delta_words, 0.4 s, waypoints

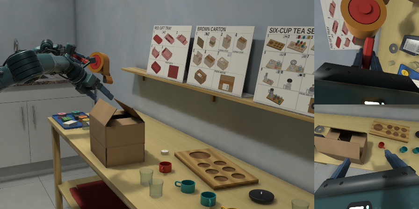R -222 283 1446, 57 68 46, 72 -14 -68, 102. L -384 186 1952, 87 37 31, -39 92 -1, 22. Base. Camera 616, 0 21 98, 100 -1 0

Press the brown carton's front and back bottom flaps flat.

R left 8 up 1 away 115 tipnear 2 ccw 17 tipright 5 open 5 L right 24 up 16 near 20 tipaway 8 cw 17 tipright 3 close 22 B500500500
